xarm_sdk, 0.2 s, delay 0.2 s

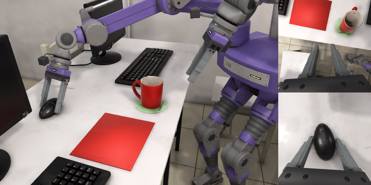R 785 -156 19, 42 25 -87, 51 -86 0, 61. L 424 139 184, 35 -24 -90, -52 -86 3, 32. Camera 866 647 487, -41 -77 -48, -88 47 0
right.set_servo_cartesian([785.0, -156.4, 19.4, -179.8, -29.1, 30.7])
right.set_gripper_position(653)
left.set_servo_cartesian([423.9, 139.2, 183.6, 178.4, -25.3, -30.4])
left.set_gripper_position(343)

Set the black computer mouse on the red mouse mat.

right.set_servo_cartesian([768.0, -127.1, 56.2, -179.8, -29.1, 30.7])
right.set_gripper_position(552)
left.set_servo_cartesian([423.9, 139.5, 183.4, 178.4, -25.3, -30.4])
